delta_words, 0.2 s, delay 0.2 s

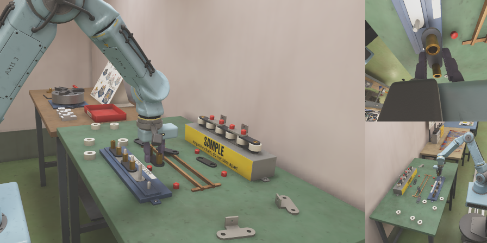R -74 353 852, 1 100 1, 87 -1 49, 29. Base. Camera 454, 1 28 96, 100 -5 0

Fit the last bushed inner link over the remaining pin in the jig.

R left 25 down 11 near 2 tipaway 0 close 29 B500500500
